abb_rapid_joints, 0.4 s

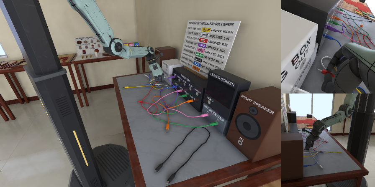R joints -3 23 57 -31 -88 136, 617 -94 828, 31 -3 -95, -55 -82 -15, 0, tips 22 43 128, 25 67 130, 8 54 76, -13 52 67. Torso joints 803. Base. Camera -220 -746 1310, 59 65 -49, 71 -70 -6
MoveAbsJ [-2.7,22.5,57.3,-30.9,-87.5,136.0], vmax, fine, tool0;
g_MoveTo 0.0;
Set_thumb [22.3,42.8,127.7];
Set_index [25.3,66.8,130.2];
Set_middle [8.4,54.3,75.6];
Set_ring [-13.4,51.6,67.2];
Set_torso [802.7];
Set_base [0.0,0.0,0.0];

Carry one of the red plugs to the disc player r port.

MoveAbsJ [-1.3,26.9,50.1,-30.2,-85.2,136.0], vmax, fine, tool0;
Set_thumb [24.9,54.0,122.2];
Set_index [26.9,56.8,124.8];
Set_middle [8.4,54.2,75.7];
Set_ring [-13.4,52.0,66.4];
